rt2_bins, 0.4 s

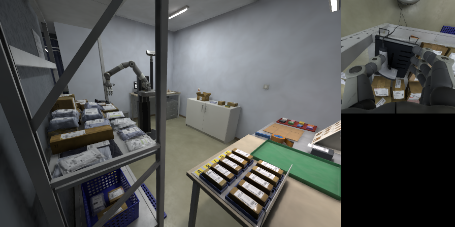R -29 -589 1104, 5 -8 -100, 98 18 3, 68, tips 0 -46 176, 30 45 178, 0 45 178, -30 45 178. Base. Camera 2100 -824 1434, -80 52 -31, 54 84 3

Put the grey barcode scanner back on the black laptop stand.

1 128 128 128 128 128 128 141 128 128 128 128 128 128 128 128 128 128 128 128 128 128 128
